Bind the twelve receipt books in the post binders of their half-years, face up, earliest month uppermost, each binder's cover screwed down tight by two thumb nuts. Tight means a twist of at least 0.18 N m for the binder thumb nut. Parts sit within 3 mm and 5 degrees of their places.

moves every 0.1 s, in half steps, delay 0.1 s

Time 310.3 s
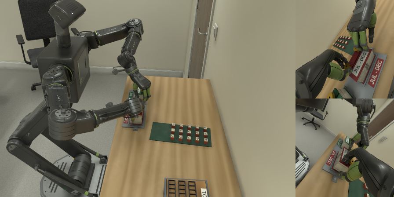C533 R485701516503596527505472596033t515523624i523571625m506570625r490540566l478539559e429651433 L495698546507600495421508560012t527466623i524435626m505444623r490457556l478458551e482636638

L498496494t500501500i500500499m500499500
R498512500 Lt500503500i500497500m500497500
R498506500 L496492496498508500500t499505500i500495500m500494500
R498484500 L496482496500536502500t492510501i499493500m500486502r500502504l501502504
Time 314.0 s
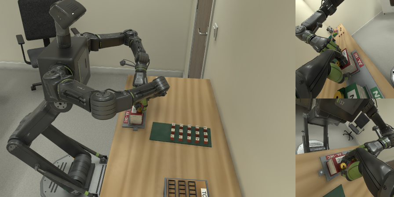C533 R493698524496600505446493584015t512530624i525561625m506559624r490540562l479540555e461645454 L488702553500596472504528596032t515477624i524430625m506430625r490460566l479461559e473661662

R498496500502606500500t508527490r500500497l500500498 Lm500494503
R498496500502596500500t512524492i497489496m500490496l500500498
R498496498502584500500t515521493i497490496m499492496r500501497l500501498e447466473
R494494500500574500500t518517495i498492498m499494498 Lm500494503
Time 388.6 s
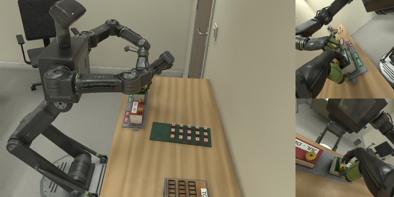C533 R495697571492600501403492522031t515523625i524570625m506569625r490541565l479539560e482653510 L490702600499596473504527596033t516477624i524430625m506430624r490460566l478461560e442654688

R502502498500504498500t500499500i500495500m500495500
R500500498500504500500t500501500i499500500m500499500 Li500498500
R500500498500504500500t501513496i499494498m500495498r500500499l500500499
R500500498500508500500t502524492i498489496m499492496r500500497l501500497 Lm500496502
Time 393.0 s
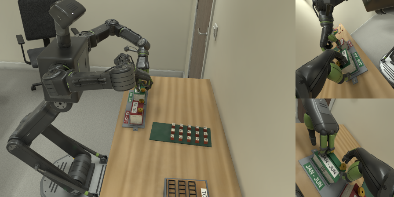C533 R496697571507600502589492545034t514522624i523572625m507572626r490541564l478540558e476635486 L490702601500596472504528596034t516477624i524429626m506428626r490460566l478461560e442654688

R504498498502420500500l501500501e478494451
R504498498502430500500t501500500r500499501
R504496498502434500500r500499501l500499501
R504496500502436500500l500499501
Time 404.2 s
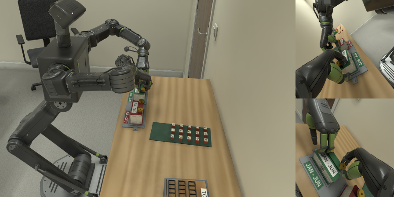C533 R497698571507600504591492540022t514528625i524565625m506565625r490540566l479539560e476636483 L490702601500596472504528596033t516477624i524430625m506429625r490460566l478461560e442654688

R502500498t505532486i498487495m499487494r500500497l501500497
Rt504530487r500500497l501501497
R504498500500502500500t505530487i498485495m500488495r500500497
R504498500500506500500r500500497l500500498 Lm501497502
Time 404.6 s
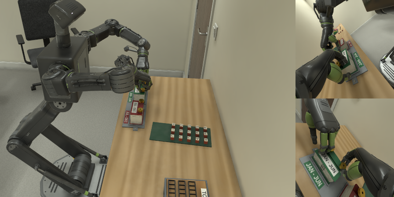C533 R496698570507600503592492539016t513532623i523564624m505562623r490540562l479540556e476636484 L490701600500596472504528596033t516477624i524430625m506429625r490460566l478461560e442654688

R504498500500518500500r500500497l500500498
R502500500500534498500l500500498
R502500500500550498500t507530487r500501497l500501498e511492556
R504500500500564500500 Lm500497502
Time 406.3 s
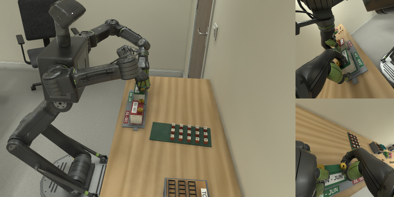C533 R496698571506600496579493440015t510532623i524563624m506561623r490543556l478541551e480638514 L490702601500596472504528596033t516477624i524430625m506429625r490460566l478461560e442654688

R504494496500480498500t500497500i500503500m500503500
R504492496500458500500t501496500i500506500m500505500e494470468
R502494496500434500500t504493500i500508500m500509501r500498504l500500503e491462446 Lm500499502
R500494496500416500500t506494501i500504501m500507502r500499504l500499503
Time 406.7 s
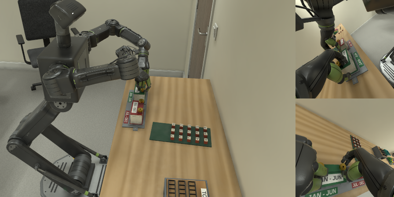C533 R497697570507600497588492452023t509527623i524566624m506564623r490543556l478541551e479635510 L490702600500596472504528596033t516477624i524430625m507429625r490460566l478461560e442654688

R498496498502406500500t506496501i499502501r500498507l501498506
R500496498502408500500t503499501l500499503e487506401
R500500498502424500500t501501500r500499505l500500503
R498502498502442500500r500500502l500500502 Lm500499503
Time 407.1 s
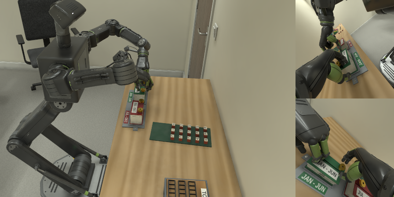C533 R497697570508600501599492515034t515521624i524570625m506571625r490540563l478540556e477633492 L490702600500596472504528596033t516477624i524430625m507429625r490460566l478461560e442654688

R498504500502468500500r500500502
Lm500498503
R500498500500498500500r500500501l501500501
Lm500498502
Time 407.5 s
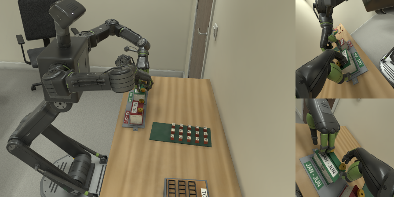C533 R497698571507600504591492541033t515523624i523570625m506571625r490540565l478540558e476635484 L490701600500596472504528596033t516477624i524430625m506430626r490460566l478461560e442654688

hold
Rt500505500i500494500m500494500l500499501
R500500496500502500500t500511500i500489500m500489500
R500502496t500504500i500497500m500498500
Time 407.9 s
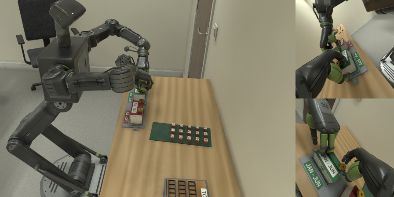C533 R497697571507600503591492541028t515525624i523567625m506568625r490540566l479539559e475635484 L490701600500596472504528596033t516477624i524430625m506429626r490460566l478461560e442654688

R500502496500502500500t500508498i500498499m500498498r500500499l500500499
R500502498500504500500t502519494i499494497m500495497r500500497l501500497
Rt503530488i498487495m500488494 Lm500498501
R502498500t503529488i498487495m500489495r500500497l501501497
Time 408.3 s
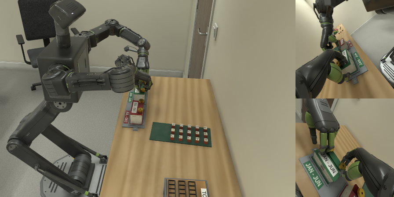C533 R497698570507600503592493539018t515530624i524564625m506562624r490540564l479539558e476635484 L490701600500596472504528596033t516477624i524430625m506429626r490460566l478461560e442654688

R502498500500502498500t505530488i498484495m499488496r500500497l501501497
R502498500500506498500m499489496
R502498500500518500500r500500497l500500498e503490522
R502500500502532500500l500500498
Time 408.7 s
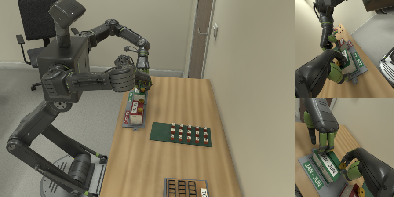C533 R497698570507600503593492536015t514531623i525563625m505559623r490540561l479540555e476635485 L490702600500596472504528596033t516477624i524430625m506429625r490460566l478461560e442654688

R502500500500550500500t506530487r500501497l500500498 Li500499501
R502500500500564500500
R502500500500570500500t510529488i496485494r500501498l500501499e512496578
R502500498500572500500 Lm500499502
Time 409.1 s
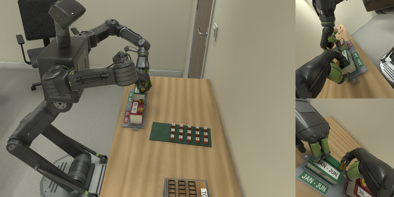C533 R496698571508600501600492500014t508532623i525561625m506560623r490541558l479540552e478634494 L490702601500596472504528596034t516477624i524429625m506428625r490460566l478461560e442654688

R504500496498572500500t515529488m500489495r499501499l500501499
R502500496498570500500t516530487m500490495l500501499 Lm500500502
R502498498500560498500e505528556
R502498500500544498500t517529487i497485494m500494497r500501499e506536536
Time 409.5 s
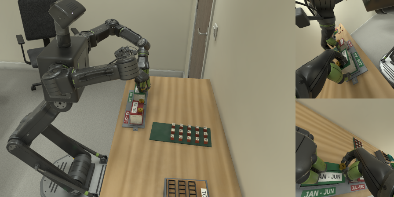C533 R496698570507600496587492452011t508533622i524562624m506556622r490542557l478541551e479636509 L490702600500596472504528596033t516477624i524430626m506429625r490460566l478461560e442654688

R504498500500526500500 Lm501499502
Rt518527488i497484494m500497499r500502499
R506498504
hold
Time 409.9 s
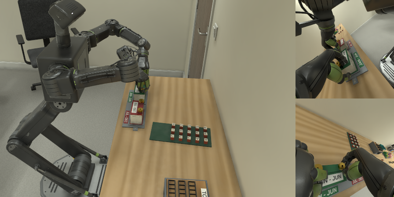C533 R496698569506600495579492439008t508535622i522561624m506554621r490543556l478542551e480640513 L490701600500596473504527596033t516477624i524429626m506430625r490460566l478461560e442654688

Rt514521492i499488495m500498499 Lt499506500i500494500m501491502
R506496504t505507499i500496499m500499500 Lt499518500i500482499m501477501
Rt500499500i500501500m500501500r500499500 L496510498t500522500i500478499m501468500
R506496504t500497500i500503500m500503500 Li500484500m500466499
R502492502t501495500i500505500m500505500 L500500496m500478497
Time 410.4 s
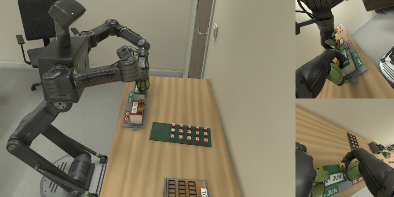C533 R496698570506600495579492439010t507534622i522562625m506555621r490543556l478542551e480640513 L490702601499596473504527596065t515492624i524413625m507411626r490460566l478461560e442654688

R500482498t506481501i500518500m500521502r500500503l500499504 L498484498t500503500i500498500m499499499
R497468488502498500500t508466501i501528501m500538502r500499504l500499503e495476488 L498464500502498500500m499511501
R494450462502488500500t510462499i501525501m500533503r500498507l501498506e486438455 L498432504504488500500m499513501
R493440430500478500500t505481500i501514500m500518501l500499503e470402419 L500408510506472500500
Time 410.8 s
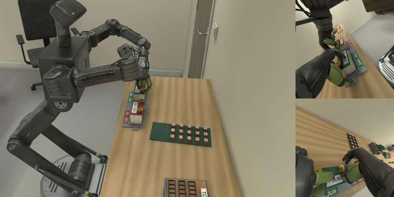C533 R497695569506600496579493440049t511515624i523580625m506576624r490542559l478541554e480638512 L490700601499597474504526597084t515501624i524406625m506398624r490460566l478461560e442653688

R489442402502470502500t501498501r500500503l500500503e454402386 L503414520510452502500m500503500
R487450389502464504500t499506501r500500502l500500502e449438358 L505434530514434503500
R486460383502462504500r500500502e442480341 L508450534514426505500
R488462380500460504500t500502500e428506335 L510454536514424507500
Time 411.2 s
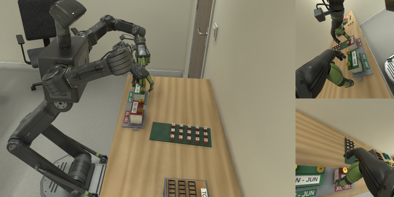C533 R495683551506600498590494457082t515497624i524594625m506594625r490541564l478540558e471620488 L491683606505598482472519594080t515501624i524406625m506406625r490460566l478461560e434648692

R488464378500460504500r500500502l501500501e412532336 L510454536512424509500
R488462378500460504500e396548345 L512452535512424509500
R488462378500462504500 L512454533511426511500
R490462378500462502500 L510458532509432512500
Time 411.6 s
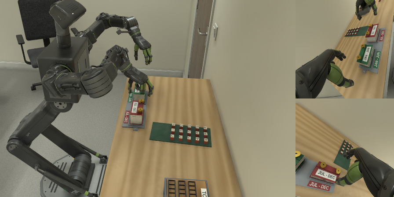C533 R492676526503600500599497486080t515499624i524594625m506594625r490541566l479539559e453626454 L494674614506600494425508566080t515501624i524406625m506406625r490460566l478461560e430645693

R488466382500462502500 L507470524506450510500
R491468392500466502500 L505480516504468506500
R492474422498474502500 L502490508502484504500
R496484452498482500500
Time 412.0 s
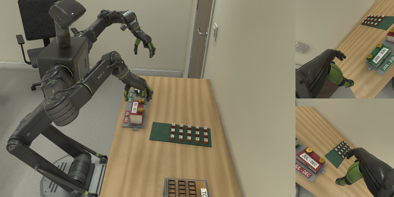C533 R490669501501600501599499513080t515499624i524594625m506594625r490541566l479539559e427639434 L496667620501600500406501533080t515501624i524406625m506406625r490460566l478461560e433641691

R499492478
hold
L498500500500500500500
hold
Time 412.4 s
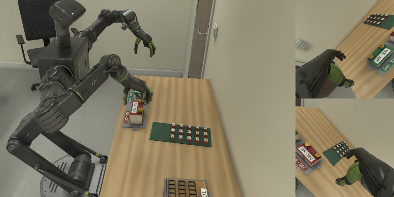C533 R489667495501600501598499521080t515499624i524594625m506594625r490541566l479539559e421642431 L496667620500600500405500531080t515501624i524406625m506406625r490460566l478461560e434640690

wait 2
R498498500
R498498502
R496498504
hold
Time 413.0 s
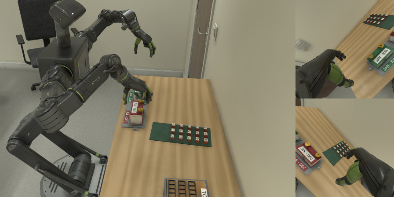C533 R489667495501600500598499520080t515499624i524594625m506594625r490541566l479539559e421642431 L496667620500600500405500531080t515501624i524406625m506406625r490460566l478461560e434640690

hold
hold
hold
hold
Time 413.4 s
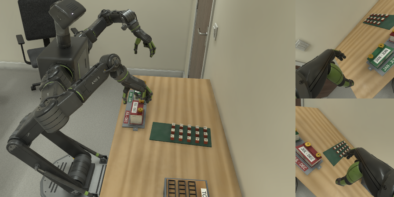C533 R489667495501600500598499520080t515499624i524594625m506594625r490541566l479539559e422642431 L496667620500600500405500531080t515501624i524406625m506406625r490460566l478461560e434640690

hold
hold
hold
hold
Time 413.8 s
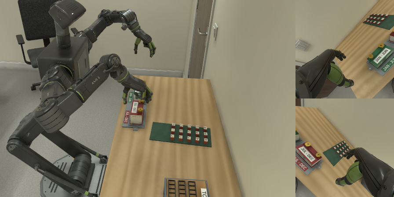C533 R489667495501600500598499520080t515499624i524594625m506594625r490541566l479539559e422642431 L496667620500600500405500531080t515501624i524406625m506406625r490460566l478461560e434640690

done
